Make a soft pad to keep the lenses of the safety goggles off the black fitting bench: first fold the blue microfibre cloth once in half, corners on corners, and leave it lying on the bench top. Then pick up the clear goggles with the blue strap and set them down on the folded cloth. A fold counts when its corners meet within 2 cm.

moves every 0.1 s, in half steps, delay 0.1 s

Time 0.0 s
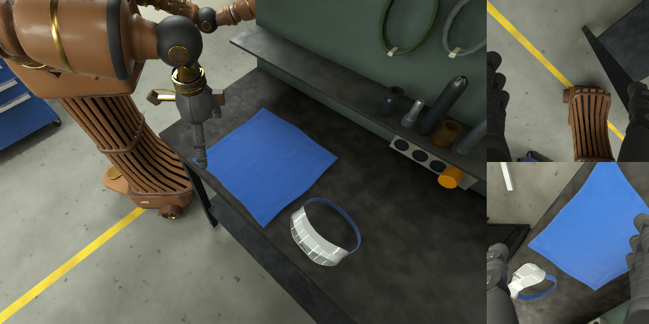C556 R476617350500600500502500600126t500425645i523574647m500574647r477574647e393541343 L539673527500600500498500400126t500576645i523426647m500426647r477426647e459643529

hold
Ri500503499r500503499
Ri500511495r500511495
Ri500517491r500517491
Ri500519489r500519489
Ri500516489r500516489
Ri500512491r500512491
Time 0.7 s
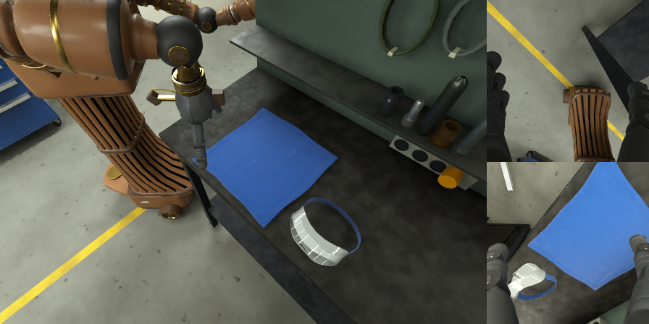C556 R476617350500600500502500600126t500425645i523592637m500574647r477592637e393541343 L539673527500600500498500400126t500576645i523426647m500426647r477426647e459643529

Ri500508493r500508493
Ri500505496r500505496
Rt500501500m500499500
R500500500500490500500t500509500m500491500
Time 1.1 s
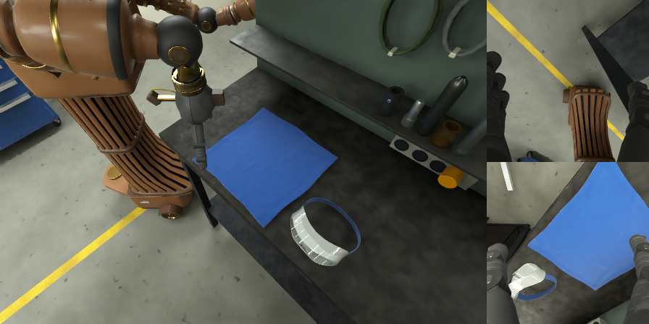C556 R476617350500600500502500600126t500424645i523602629m500574647r477602629e393541343 L539673527500600500498500400126t500576645i523426647m500426647r477426647e459643529

R500500500500476500500t500512500m500488500
R500498500500466500500t500511500m500489500
R497498501500464500500t500509499m500490499
R497498501500474500500t500507499m500489499
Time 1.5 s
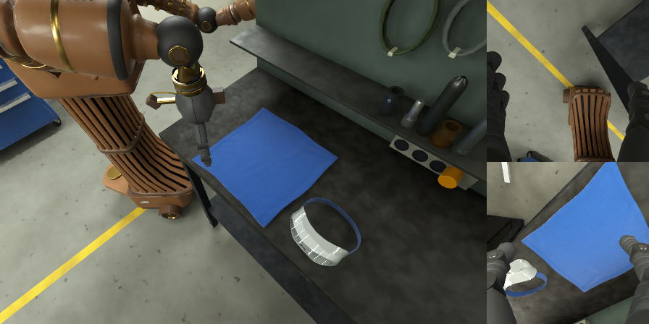C556 R477617350500600500483500599107t500436645i523603629m500561647r477603629e393541343 L540673527500600500498500400126t500576645i523426647m500426647r477426647e459643529

Rt500506500m500489500
R500500500500498500500t500507500m500488500
Rt500507500m500487500
Rt500508500m500488500
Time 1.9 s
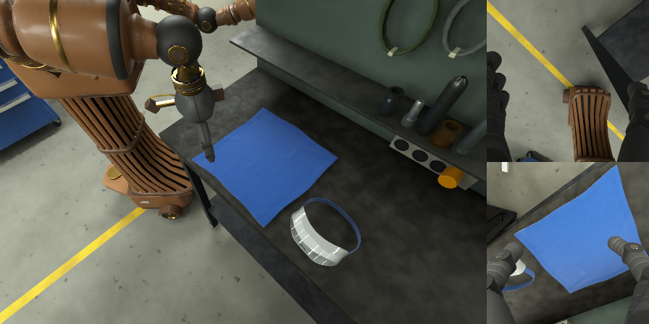C556 R476617350500600500475500597085t500444645i523603629m500547647r477603629e393541343 L540673527500600500498500400126t500576645i523426647m500426647r477426647e459643529

Rt500509500m500488500
Rt500509500m500488500 L498494499
R500500500t500509500m500488500e502496496 L498488499e500490500
Rt500509500m500489500e503490493 L500480500e500480500
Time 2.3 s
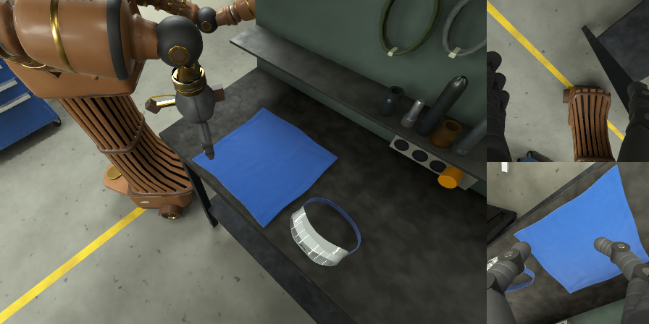C556 R476617350500600500475500597062t500453645i523603629m500532647r477603629e393541343 L539672527500600500498500400126t500576645i523426647m500426647r477426647e459643529

Rt500509500m500495500e504488491 L499476502e500474500
Rt500511500m500496500e503486488 L499472502e499472502
Rt500511500e506484487 L500468500e500468500
R498502499t500512500e506482487 L500464500e500464500
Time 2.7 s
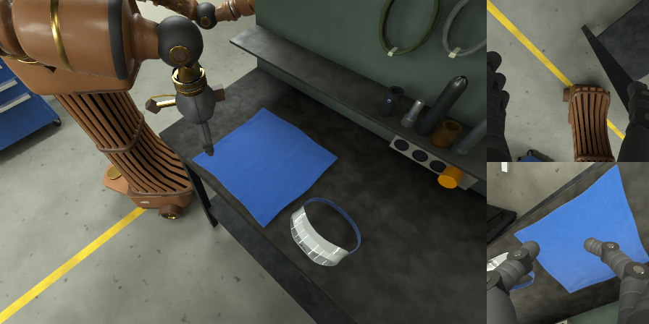C556 R477617350500600500475500597043t500463645i523603629m500524647r477603629e394537341 L539666527500600500498500400126t500576645i523426647m500426647r477426647e459636529

Rt500504499m500494499e506480487 L498460499e500462500
Rt500513496i500496504m500479492r500496504e508480488 L498460499e500460500
Rt500503499i500499500m500497499r500499500e507478490 L500460500e500460500
R499498502t500512497i500497503m500489496r500497503e509478491 L500462500e500462500
